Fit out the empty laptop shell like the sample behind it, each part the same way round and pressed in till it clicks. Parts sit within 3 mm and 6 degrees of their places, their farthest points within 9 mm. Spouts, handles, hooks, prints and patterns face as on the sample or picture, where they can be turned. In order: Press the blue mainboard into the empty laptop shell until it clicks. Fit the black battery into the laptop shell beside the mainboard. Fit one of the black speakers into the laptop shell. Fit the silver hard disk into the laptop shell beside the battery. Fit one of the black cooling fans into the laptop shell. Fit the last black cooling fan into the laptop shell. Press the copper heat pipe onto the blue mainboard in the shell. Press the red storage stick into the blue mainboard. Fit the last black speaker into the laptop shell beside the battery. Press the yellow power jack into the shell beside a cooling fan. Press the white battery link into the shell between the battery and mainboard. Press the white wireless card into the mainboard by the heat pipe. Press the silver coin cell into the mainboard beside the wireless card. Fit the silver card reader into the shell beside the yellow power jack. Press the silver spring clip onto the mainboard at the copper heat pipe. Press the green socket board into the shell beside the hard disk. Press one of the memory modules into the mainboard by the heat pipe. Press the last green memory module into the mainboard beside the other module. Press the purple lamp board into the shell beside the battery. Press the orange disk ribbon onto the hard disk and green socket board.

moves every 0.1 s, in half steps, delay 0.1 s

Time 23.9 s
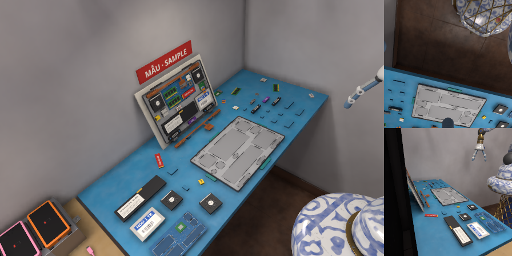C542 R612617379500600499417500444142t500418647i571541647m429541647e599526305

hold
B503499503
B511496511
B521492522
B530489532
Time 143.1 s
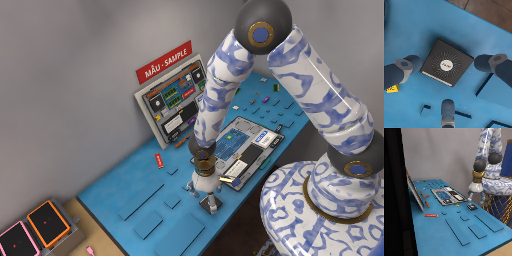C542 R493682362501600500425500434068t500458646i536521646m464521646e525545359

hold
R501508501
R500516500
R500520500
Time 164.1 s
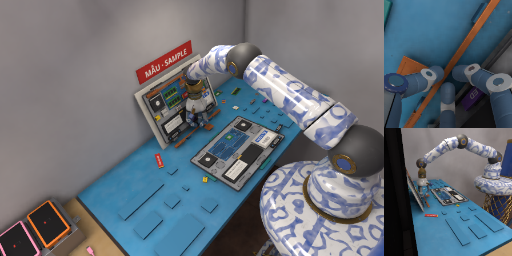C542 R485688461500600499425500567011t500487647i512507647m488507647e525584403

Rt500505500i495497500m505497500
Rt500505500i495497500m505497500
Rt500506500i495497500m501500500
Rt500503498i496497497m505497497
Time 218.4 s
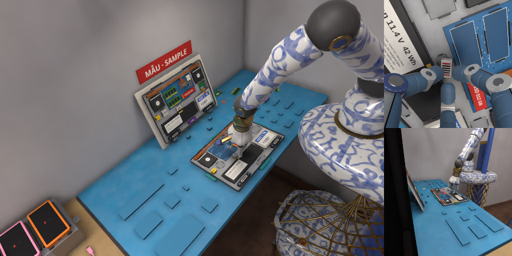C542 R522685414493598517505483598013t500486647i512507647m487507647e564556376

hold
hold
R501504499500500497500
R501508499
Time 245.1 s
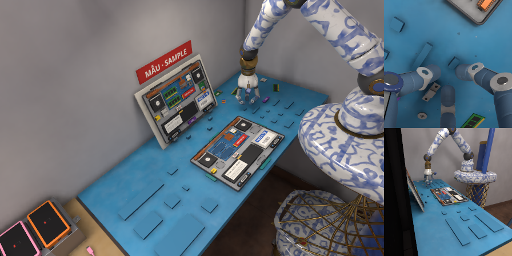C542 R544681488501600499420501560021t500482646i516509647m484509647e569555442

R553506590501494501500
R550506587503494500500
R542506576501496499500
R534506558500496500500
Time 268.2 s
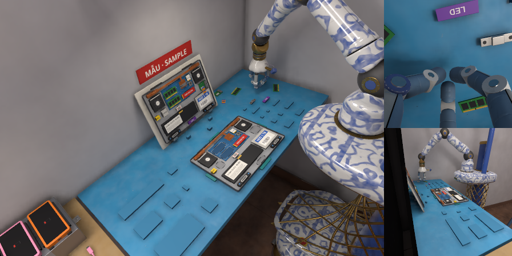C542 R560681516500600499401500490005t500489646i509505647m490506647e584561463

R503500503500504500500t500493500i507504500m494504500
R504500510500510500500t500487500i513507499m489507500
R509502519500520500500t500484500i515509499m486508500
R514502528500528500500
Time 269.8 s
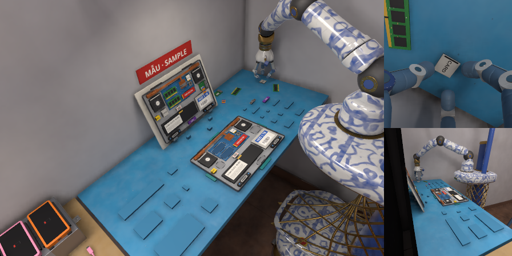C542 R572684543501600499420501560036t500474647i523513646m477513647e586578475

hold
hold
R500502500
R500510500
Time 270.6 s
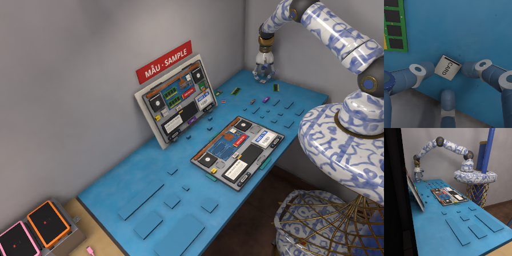C542 R573687543500600499421500562036t500474647i523513646m477513647e586580476

R500516500
R500508500
R500504500
Rt500503500i498499500m503498500
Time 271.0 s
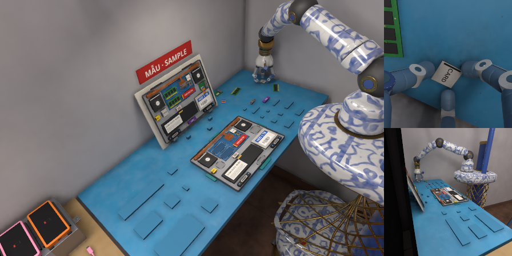C542 R572691543500600500421500562036t500474647i523513646m477513647e586582477

Rt500508500i494496500m508495500
Rt500512500i490494500m511494500
Rt500511500i490494500m505497499
Rt500503498i496498498m506497497
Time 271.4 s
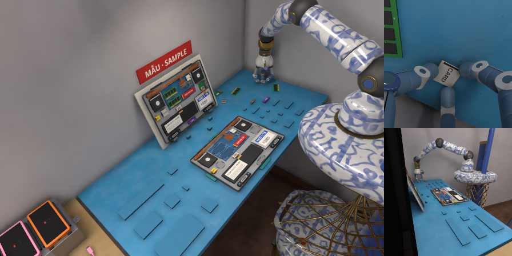C542 R572691543500600500421500562025t500480647i519511647m482510648e586582477

Rt500503497i492496495m510495495
hold
hold
hold
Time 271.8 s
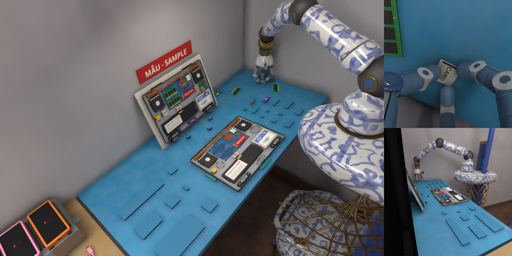C542 R572691543500600500421500562022t500482646i519510647m483509647e586582477

R501500499
R501496499
R500492500
R499490499
R496488493
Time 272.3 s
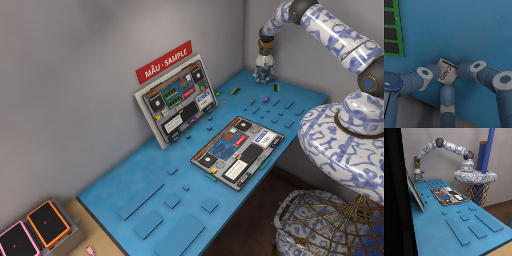C542 R573690543500600500421500562022t500482646i518510647m484509647e586582477

R492486483499502499500
R486480470
R479474459
R474472448
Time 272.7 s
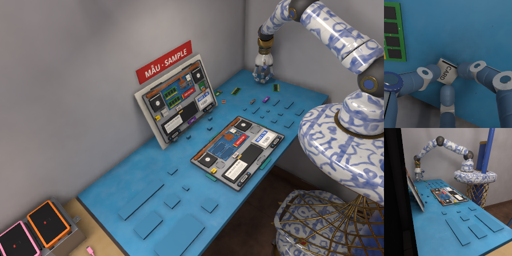C542 R571687539500600499422501563022t500482646i518510647m484509647e585577474

R469474436
R466482433e475458455
R466490433499502501500e475466458
R466496433
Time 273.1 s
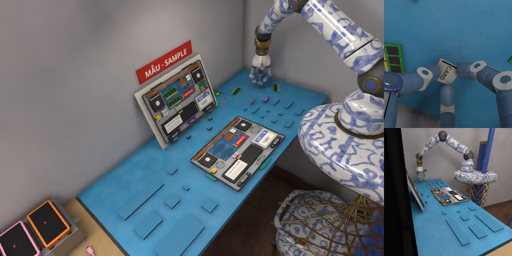C542 R564682526500600500422501562022t500482646i518510647m484509647e581567466

R468496432
R468496432
R466496433
R466496433500502500500
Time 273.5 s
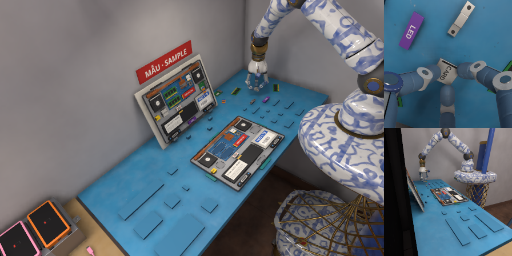C542 R557681511500600499422500563022t500482646i518510647m484509647e576561457

R466498433
R466498433
R466498433
R468496432
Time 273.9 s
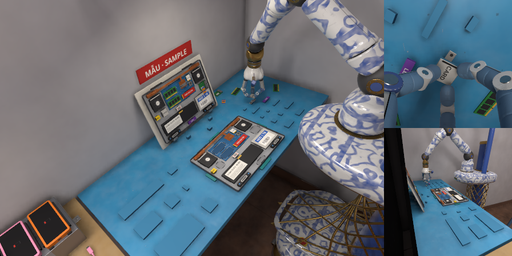C542 R550680497500600500423500564022t500482646i518510647m484509647e573556448

R468498432
R466498433499502499500
R465500432
R466500433
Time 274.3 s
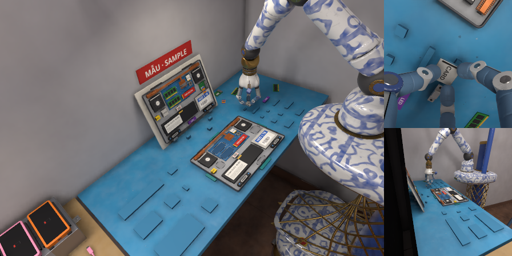C542 R543680482500600500423500564022t500482646i518510647m484509647e569553439

R466500433
R468500432
R468500432499502501500
R468500432
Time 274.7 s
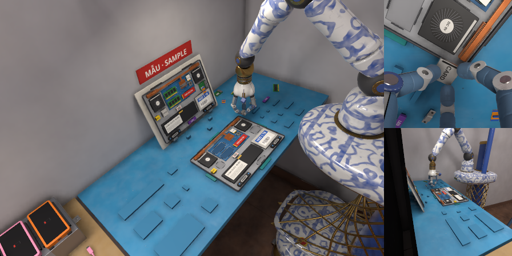C542 R535680467501600500424501565022t500482646i518510647m484509647e566551430

R466500433
R466502433e484502450
R466502433e484504450
R466502433e488502454
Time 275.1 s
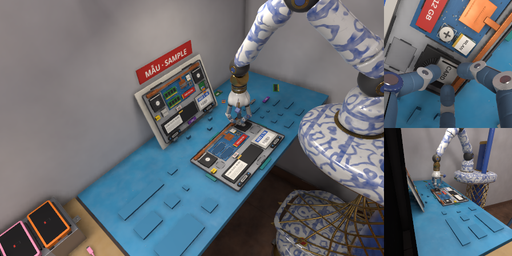C542 R528680453500600499424501565022t500482646i518510647m484509647e563551421

R468502432500502500500e489504458
R468504432
R466504433
R466502433
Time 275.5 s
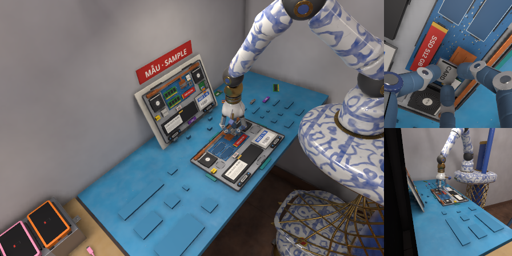C542 R521681438501600500425501566022t500482646i518510647m484509647e560552411

R468502432
R468504432
R466504433
R466504433499502501500
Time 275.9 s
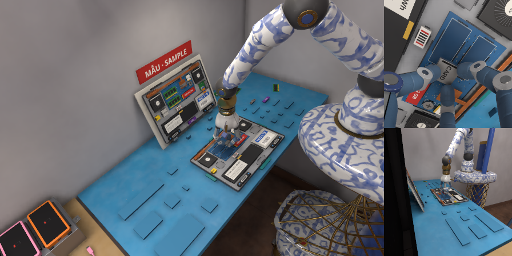C542 R514682423501600500425501566022t500482646i518510647m484509647e558554402

R468504435
R473510444
R479514457
R486514470
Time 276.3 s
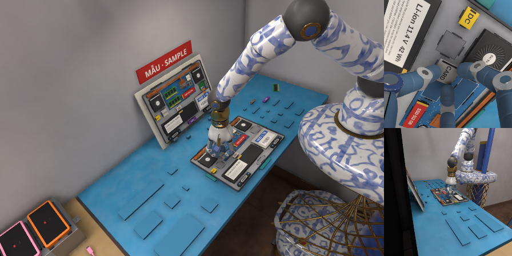C542 R507683409501600500426501567022t500482646i518510647m484509647e556558394

R491510481
R495504491
hold
hold
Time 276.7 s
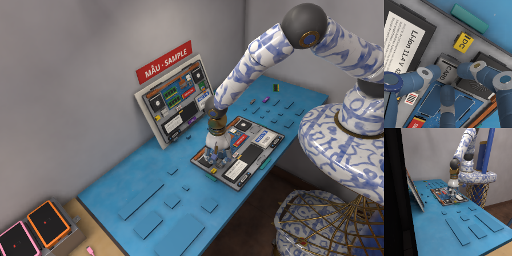C542 R504685404500600499426501567022t500482646i518510647m484509647e555560391

hold
hold
R501506501501500499500
R501512501
R500512500500498500500
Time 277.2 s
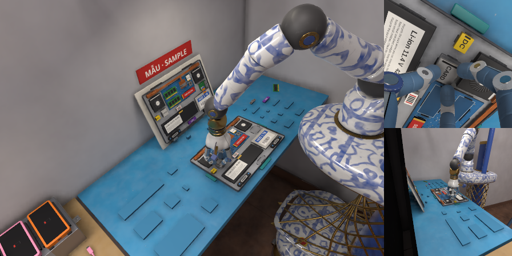C542 R505686405501600500426501567022t500482646i518510647m484509647e555561391

R500510500
R500508500
R500510500
R501514501
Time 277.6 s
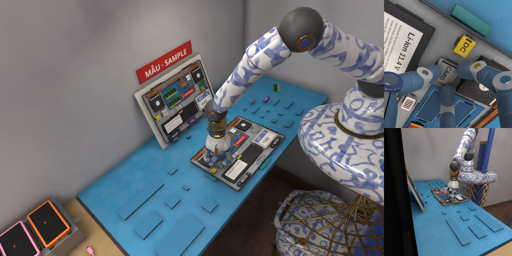C542 R504688405501600500425501566022t500482646i518510647m484509647e554562391

R501520501
R501526501
R500530500
R500532500
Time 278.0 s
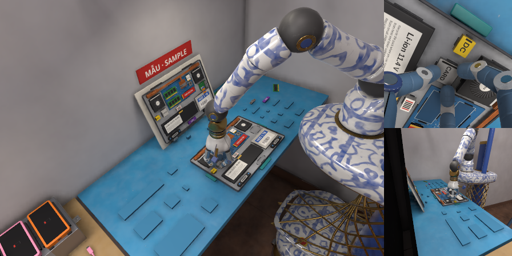C542 R504689405500600500425500566022t500482646i519510646m484509646e553563392

R500530500
R500522500
R501512499501500499500i492496498
R501502499t500502500i495498499m505498498
R501492501t500496501i500501500m498502500
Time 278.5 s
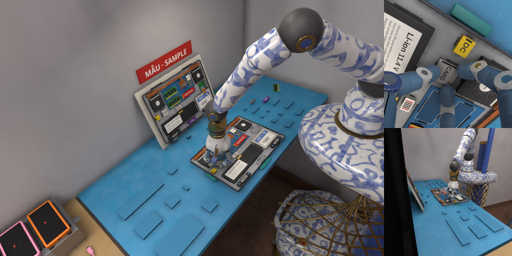C542 R504689405500600500425500566022t500482646i519510646m484509646e553563391

R501492501t500492501i504503500m494504500
Rt500492500i505504500m493505500
Rt500495500
Ri502501500m497502500
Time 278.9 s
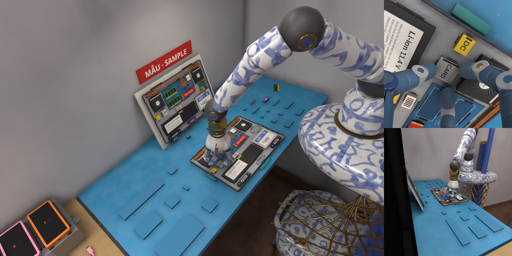C542 R505688405501600500425500566032t500475647i521512646m480512646e554562391

R500498500m499500500
R500494500
R501488501t500502500i498499500m502499500
R507480510t500505500i496498500m504498500
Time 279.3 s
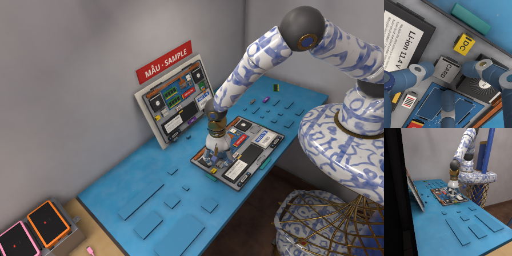C542 R504687405501600500425500566037t500474646i523513646m477513646e554562391

R512476525m504498500
R521482543t500504500i496498500m504498500
R530490559t500505499i494497498m506496498e509482530
R539492578t500501500i499499500m501499500e508482541
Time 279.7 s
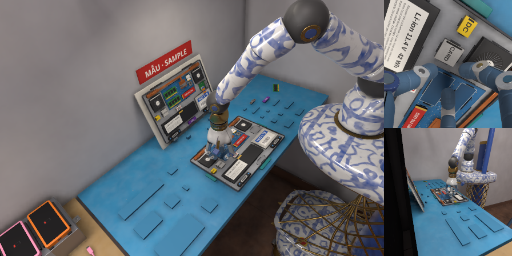C542 R507683410501600500425500566028t500479646i519511646m481511646e557558394

R544492593t500505498i493496497m507496497e510482553
R548492600t500499501i501501501m499501501
R549494601
R551496600500502500500t500497501i503502502
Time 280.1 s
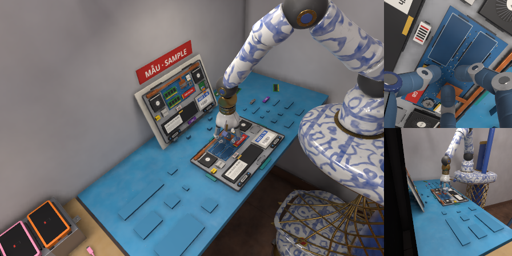C542 R516681429500600500425500566018t500482645i515508645m486508645e559553405

R549496599
R549498599
R548500600
R549502601
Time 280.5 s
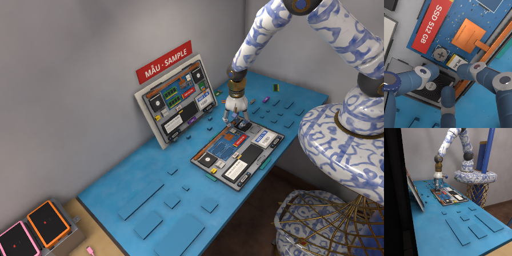C542 R527681450500600499425500567024t500480646i517510647m483510646e563551420

R551502600
R549504599
R549506599
R548508600e512520554
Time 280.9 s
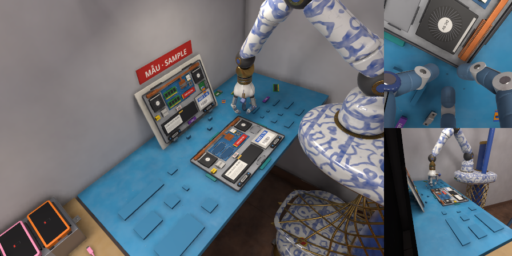C542 R538681472500600499425501567024t500479646i517510647m483510646e567553435

R548508597501502499500e512522552
R542504581
R535500565
R522498545
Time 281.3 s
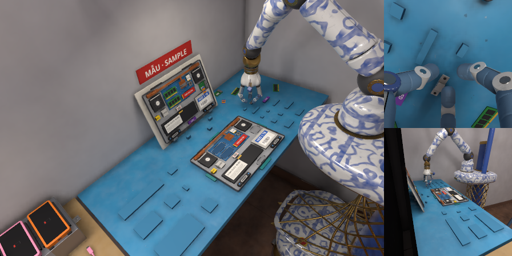C542 R548683493500600499426501567024t500479646i517510647m483510646e570557447

R511500527
R506500513
hold
hold
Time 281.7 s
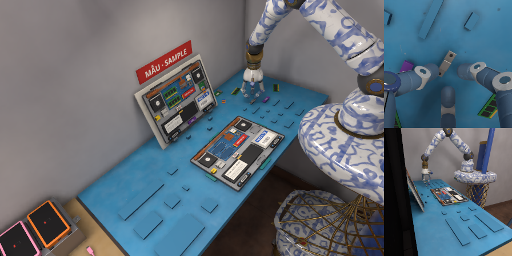C542 R551683500500600499426501567024t500479646i517510647m483510646e572559451

hold
hold
R500506500
R499514499
R499520499
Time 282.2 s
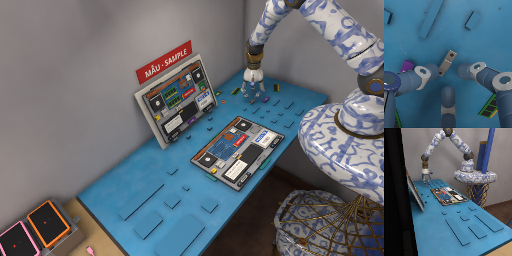C542 R551683500500600500426501567024t500479646i518510647m483510646e572559451

R500520500
R500516500500498500500
R500512500
R500508500
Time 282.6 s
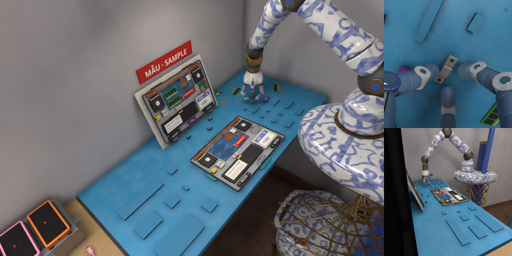C542 R551687500501600500426501567024t500479646i517510647m483510646e571561452

R500504500
R500502500
Rt500502500i498498500m502499500
Rt500505500i496497500m504497500
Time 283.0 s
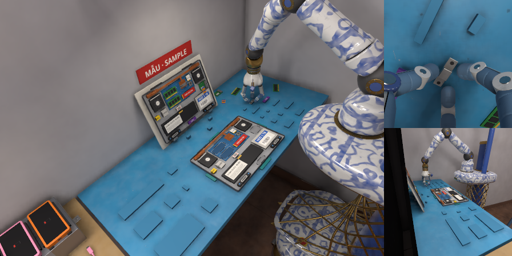C542 R551688500501600500426501567024t500479646i518510647m483510646e571562453

Ri496497500
Rt500505500i495497500m504497500
Rt500505500i495497500m504498500
Rt500505500i495497500m504498500
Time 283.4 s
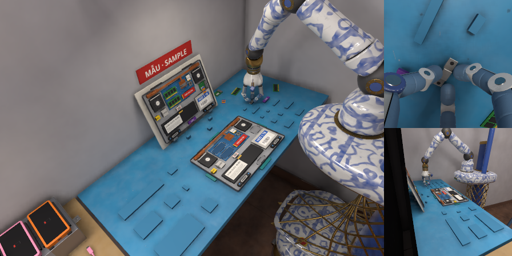C542 R551689500501600500426501567015t500485646i513508647m486508647e571562453

Rt500505500i495497500m505498500
Rt500505500i495497500m505497500
Rt500505500i499500499m505497500
Rt500505500m505497500
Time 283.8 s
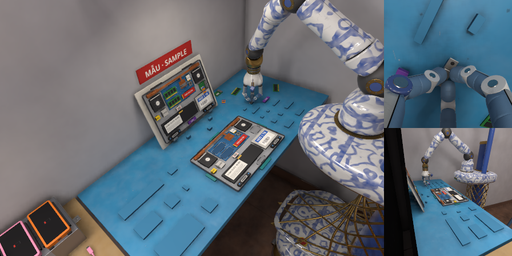C542 R551688500500600500426501567004t500491647i509505648m491506647e571562453

R500502500t500502498i495497497m504497497
Rt500504497i492495497m506496495
hold
hold
